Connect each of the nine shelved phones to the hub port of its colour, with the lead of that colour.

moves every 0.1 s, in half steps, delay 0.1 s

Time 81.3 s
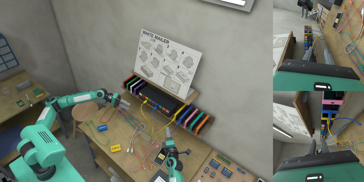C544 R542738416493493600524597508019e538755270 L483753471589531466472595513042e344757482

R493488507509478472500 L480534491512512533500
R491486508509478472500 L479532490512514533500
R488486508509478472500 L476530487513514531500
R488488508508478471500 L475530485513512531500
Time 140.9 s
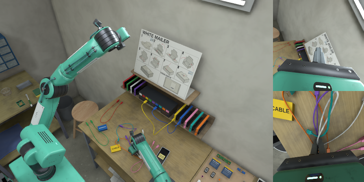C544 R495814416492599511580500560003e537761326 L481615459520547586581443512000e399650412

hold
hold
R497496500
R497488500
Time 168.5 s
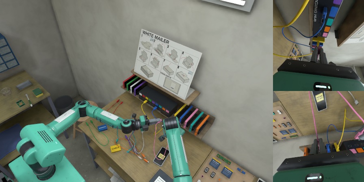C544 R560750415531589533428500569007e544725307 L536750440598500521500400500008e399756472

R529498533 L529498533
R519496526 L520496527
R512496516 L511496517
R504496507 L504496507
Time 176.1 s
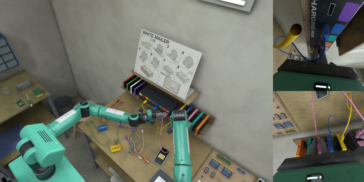C544 R572749426531589533427500569015e542724319 L546751452598500520500400500008e403754469

hold
hold
L501496501
L500496500
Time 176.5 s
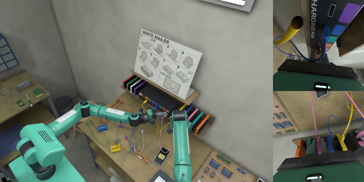C544 R572750426532589533427500569015e542724319 L547751453598501521501400500016e404754469

hold
R496496498 L499496499
R494496497 L494496497
R493494493 L490496495
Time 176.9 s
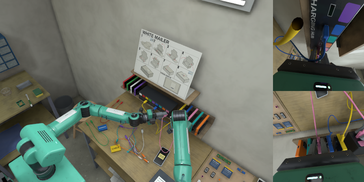C544 R572749426532589533427500569015e542724319 L547751453598501521501400500016e404754469

R489486491 L482498492
R485476487 L471498489
R479468481 L458496485
R470462471 L445492477
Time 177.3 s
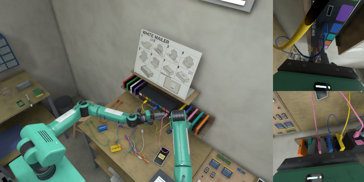C544 R570746424532589533427500569015e542723317 L542751451598500521500400500016e401755471

R460460461 L436486470
R450464451499500501500 L430478458
R446470452498502507500 L433476453503502500526e473488515
R449478458497506511500 L441480452507504499500e473486515
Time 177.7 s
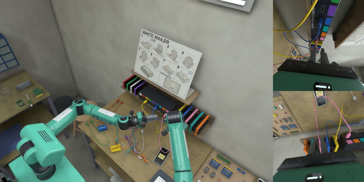C544 R561738415531589533428500569015e543721310 L528747443598500520500400500020e393755475

R455486473497510517500 L456494456514508500500
R462494489495514524500 L473508462520514501500
R467498501492518529500 L484520468525518501500
R471496508493518531500 L489530471528520501500
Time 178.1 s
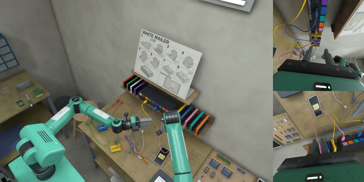C544 R552736410520594528435491575015e543719308 L520747434599499512500401488042e388753477

R470496509493518531500 L492532471530522502500
R470496506493518531500 L492532471530522502500
R470496506493518531500 L492532471531520501500
R471496508493518531500 L494534473530520502500
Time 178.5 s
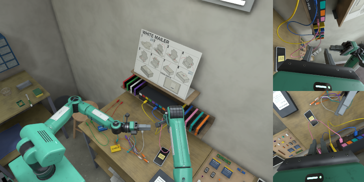C544 R546735412500598522449481584015e542719314 L519755428600499496498406465042e385752479

R470496509493518531500 L494534473530522502500
R470494509493518531500 L492534474530522502500
R471494508494518528500 L491534473530520502500
R473494509494518528500 L489534471531520501500
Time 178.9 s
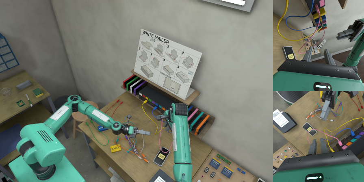C544 R540735414480596518467476591015e542720319 L518763422598504480492417445042e384750479

R471494508493518531536 L489534471531520501500
R470494509493518531500 L488532473530520502500
R471492511493518531500 L487532471530522502500
R471492511493518531500 L485532470530522502500
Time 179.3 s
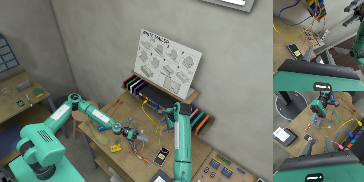C544 R534734416460590517486475596051e541722323 L516771416594511467483431429042e384747480

R473492509493518531500 L485532470530520502500
R473490509495518530500 L485532470530520502500
R473492509495518530500 L485532470531520504500
R471492511493518531500 L485532473531520504500
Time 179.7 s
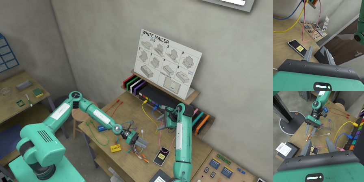C544 R528732418443580520505479598051e541726324 L513779409587522456471449419042e387741479

R473490512493518531500 L485532473531522501500
R473490512495518530500e501518499 L482534473530522502500e513492493
R474490511493518531500 L485532476530520502500
R474488511493518531500 L485534473535524502500
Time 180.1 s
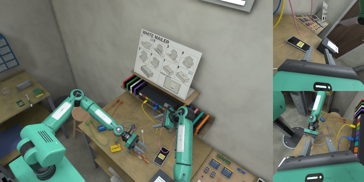C544 R523731421429566526523487596051e541730324 L510786404580533450461466415042e391735478

R476490509495518530500 L493534481537526501500
R480492508496516525500 L503532497532522502500e545446474
R483492508497512520500 L511530509530520502500e529482484
R487494507498508513500 L515530516527518502500
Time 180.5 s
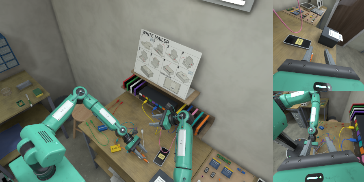C544 R518729423420551533537497593051e542735322 L510793401570547446445487417042e399724474

R491498503498504507500 L516538520527516502500
L512534513520512501500
L504528504511508500500
L500520503
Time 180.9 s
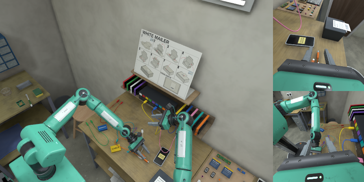C544 R517729424419547535540500592051e542737321 L513801404563557447437499423042e404725471

R496496501500500500500 L499512501
hold
hold
hold
hold
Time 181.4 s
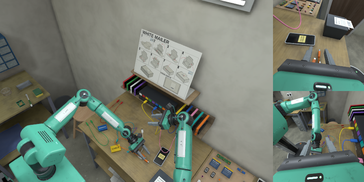C544 R517728424419547535540500592051e542737321 L513804404563557447436500423042e405727471

L500512489500498500477
L505528479500496500500
L506538478500496500500
L502540484500496500500
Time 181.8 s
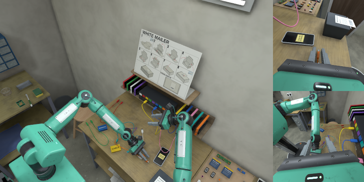C544 R517728424419547535540500592051e542737321 L514808402564557449438500422019e408728469

L493532496
L484520507
L483510511
L487506507
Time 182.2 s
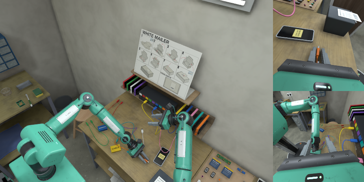C544 R517728424419547535540500592051e542737321 L513815401565557449439499421019e409732468

hold
L494502500501500501500
hold
hold
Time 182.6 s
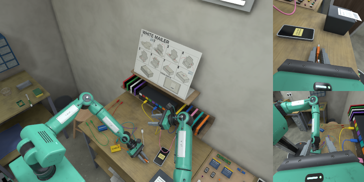C544 R517728424419547535540500592051e542737321 L512815402565557450439500421019e408733469

L494502500501500501481
hold
hold
hold
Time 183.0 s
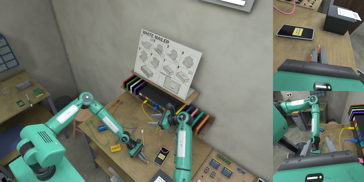C544 R517728424419547535540500592051e542737321 L512815401565557450439500421008e409732469

hold
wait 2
L498496504
L498486504
L499470499
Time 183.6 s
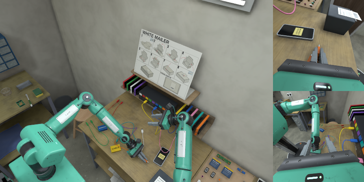C544 R517729424419547535540500592051e542737321 L512814402565558450439500421008e409731469

L497462497
L497472497
hold
hold
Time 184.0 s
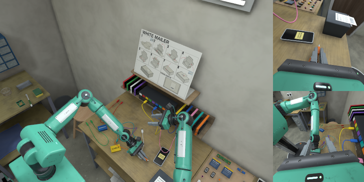C544 R517728424419547535540500592051e542737321 L512809402565558450439500421008e408725469

hold
hold
L497498500
L497492500
L497484500
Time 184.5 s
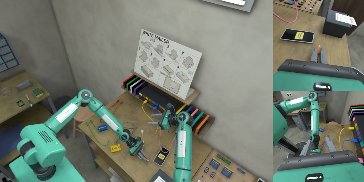C544 R517728424419547535540500592051e542737321 L512809402565558450439500421008e408726469

L494468503497500500500
L490448507493500501500
L483430514486502505500
L475416521481502509500
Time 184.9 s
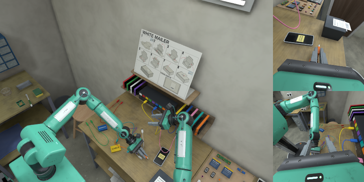C544 R517728424419547535540500592051e542737321 L511800403564557448439496421008e405722470

L471410527477502511500
L468406527473502512500
L467406529471502513500
L468406530473502512500
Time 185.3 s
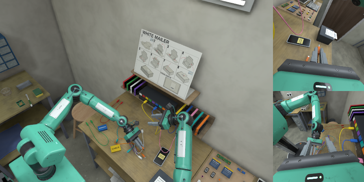C544 R517728424419547535540500592051e542737321 L505780409558551437440476424008e392722477

L467406532473502512500
L465406530471502513500e457492513
L468404530471502513500
L468404530473502512500
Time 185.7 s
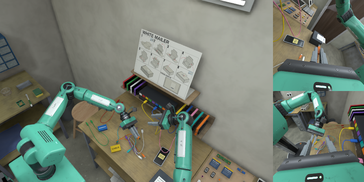C544 R517728424419547535540500592051e542737321 L498759417553542426442454432008e381721481

L468408530473502512500
L468406533471502513500
L469412529473502512500
L472422523477502511500e480490502
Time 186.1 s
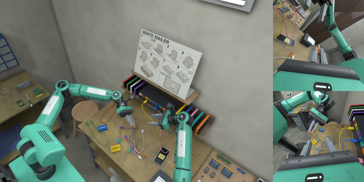C544 R517729424419547535540500592051e542737321 L491739424548530418447435445008e372718483

L480438519483500508500e489484500
L487458512489500505500
L493476507493500504500
L496490501497500500500
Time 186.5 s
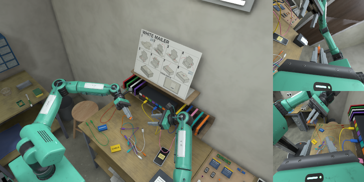C544 R517728424419547535540500592051e542737321 L487727428547523415451426453008e368715483

hold
hold
hold
hold
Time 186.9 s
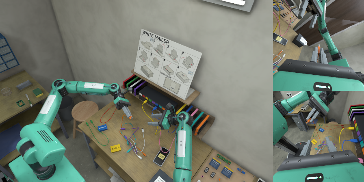C544 R517728424419547535540500592051e542737321 L487726428547522414451426454008e368716483

L499500499
hold
R500498497 L499500499
hold
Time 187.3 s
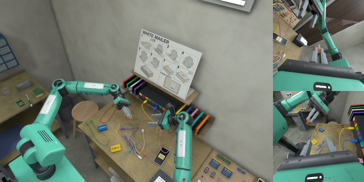C544 R517728424419547535540500592051e542737321 L487727428547522414451426454008e368716483

hold
L499498499
hold
hold
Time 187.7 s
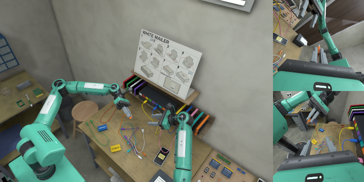C544 R517728424419547535540500592051e542737321 L487727428547522414451426454008e368716483

hold
hold
hold
L494486503497500503500
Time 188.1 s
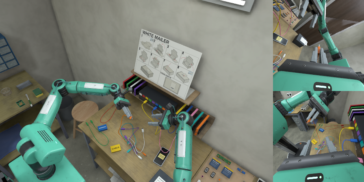C544 R517728424419547535540500592051e542737321 L487727428547522414451426454008e368716483

L488472508493500504500
L483452516487502507500
L477432522480502508500
L472414529474500511500
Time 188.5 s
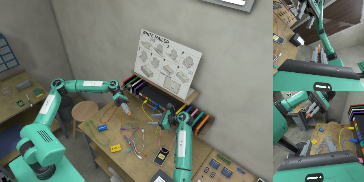C544 R517728424419547535540500592051e542737321 L485719431545518413454421460008e367715483

L469404532473502512500e484482498
L471406527476502512500
L477414522480502511500
L484426515486500505500
